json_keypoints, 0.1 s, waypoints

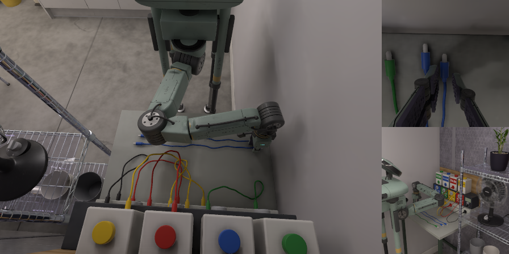R 552 284 29, 0 8 -100, 100 1 0, 21. Base. Camera 865 54 802, -45 -4 -89, -6 100 -2
{"arm": {"points": [552.5, 274.2, 148.5, 531.4, 283.6, 28.9, 572.8, 284.1, 28.8]}, "base": [0.0, 0.0, 0.000]}

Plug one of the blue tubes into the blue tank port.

{"arm": {"points": [551.9, 273.0, 138.2, 531.4, 282.3, 18.5, 572.8, 282.8, 18.6]}, "base": [0.4, 0.1, -0.001]}
